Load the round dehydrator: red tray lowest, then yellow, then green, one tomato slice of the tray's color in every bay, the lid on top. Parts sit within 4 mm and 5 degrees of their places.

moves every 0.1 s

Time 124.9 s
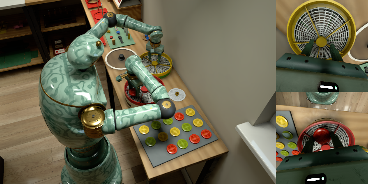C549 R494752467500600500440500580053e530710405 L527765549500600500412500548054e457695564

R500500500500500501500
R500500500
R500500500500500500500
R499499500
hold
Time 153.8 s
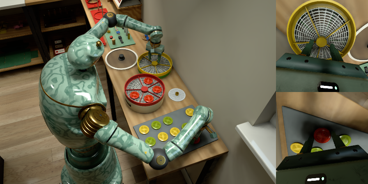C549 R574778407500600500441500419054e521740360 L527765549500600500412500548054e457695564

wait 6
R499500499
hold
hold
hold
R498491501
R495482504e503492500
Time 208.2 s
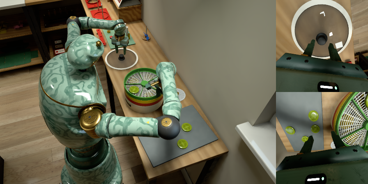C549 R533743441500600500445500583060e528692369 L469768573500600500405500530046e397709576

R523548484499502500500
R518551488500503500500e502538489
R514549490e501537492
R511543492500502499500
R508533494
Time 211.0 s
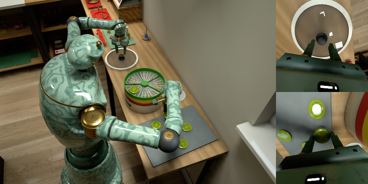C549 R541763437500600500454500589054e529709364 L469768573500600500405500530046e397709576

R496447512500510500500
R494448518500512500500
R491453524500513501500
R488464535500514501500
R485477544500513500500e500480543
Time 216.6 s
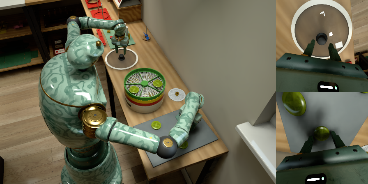C549 R566775424500600500428500569061e528719363 L469768574500600500405500530046e397709576

R500512498
R500508500
hold
R500500500
R500500500500499499493
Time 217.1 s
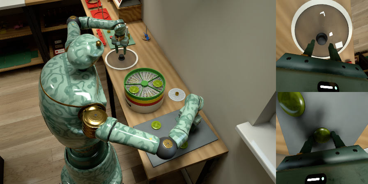C549 R567778424500600500428500569058e527721363 L469768573500600500405500530046e397709576

hold
R499500499500500500500
hold
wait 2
R499491501
R498482503500499500500
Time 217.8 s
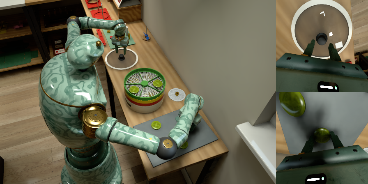C549 R566776425500600500428500569054e527721363 L469768573500600500405500530046e397709576

R492472511500498500500
R485467519500496500500
R479464527500494500500
R476464531500493500500
R475464534500493500500
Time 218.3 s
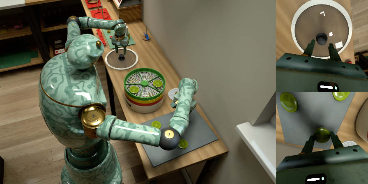C549 R558759437501600500422501562054e530711368 L469768573500600500405500530046e397709576

R475464534500492501500
R474464534500492501500
R474465534500492500500
R474467535500493500500
R473470536500493501500
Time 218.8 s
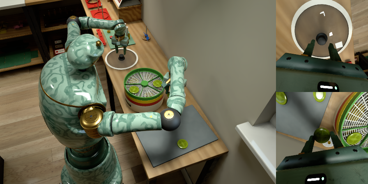C549 R544741455500600500414501551054e531698382 L469768573500600500405500530046e397709576

R471478538501493501500e497484534
R469486540501492500500e496491537
R468495542500492500500e495498540
R468501544500493500500
R468505544501493500500
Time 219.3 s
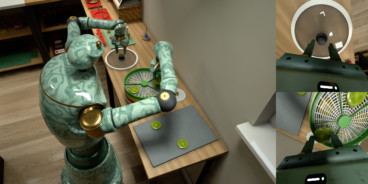C549 R528737477500600499408500539054e528693403 L469768574500600500405500530046e397709576

R468504543501493500500
R470504539501493500500
R473504536501494500500
R480504527501495500500
R486502518
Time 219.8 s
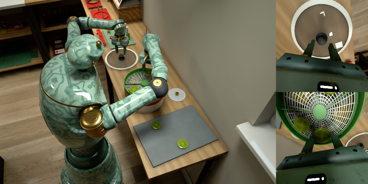C549 R515739494500600500404500529054e522694421 L469769574500600500405500530046e397709576

R493501509500499500500
R497500503500499500500
hold
hold
hold
hold
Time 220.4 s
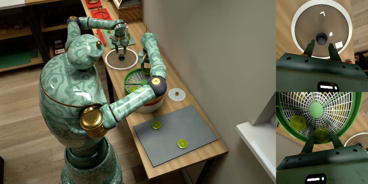C549 R514739496500600500404500528054e520694424 L469768574500600500405500530046e397709576

R501509500
R501517501
R501520501
R500517500
R499510499
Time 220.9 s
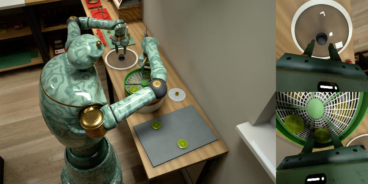C549 R514747496500600500404500528054e521699424 L469768574500600500405500530046e397709576

R499504499500500500507
hold
hold
hold
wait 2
R500489499
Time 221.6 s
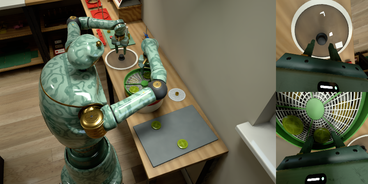C549 R514748496500600500404500528061e521700424 L469768574500600500405500530046e397709576

R501480496e500491497
R506478485
R512482473
R518488460
R521495451500500500500
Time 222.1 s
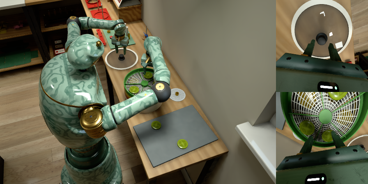C549 R519739487500600500404500528061e525695414 L469768574500600500405500530046e397709576

R523498447
R523499447
R523500447e509507448
R523501446
R523502446
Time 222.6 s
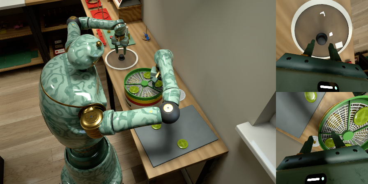C549 R531739459500600501404500528061e531697387 L469769574500600500405500530046e397710576

R523504447
R523510449
R522517450
R521523452e491524457
R520528454500500499500e489528461
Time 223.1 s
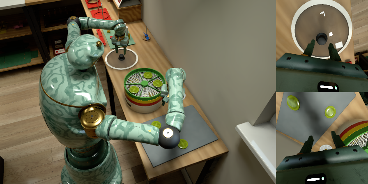C549 R543745433499600501404499528061e528704363 L469768574500600500405500530046e397709576

R520531456e487527464
R519532456e486525468
R519532457
R519531457
R518529460
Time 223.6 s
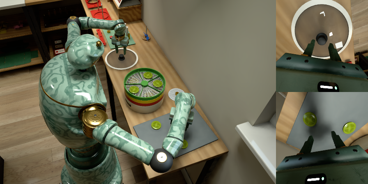C549 R553762411500600501404499528061e520717346 L469768573500600500405500530046e397709576

R516527463
R512521472
R508513481
R504506491
hold
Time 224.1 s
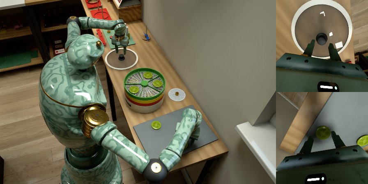C549 R558772398500600501404499528061e515721339 L469768573500600500405500530046e397709576

hold
hold
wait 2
R498506501
R497512503
R497515503499500500500
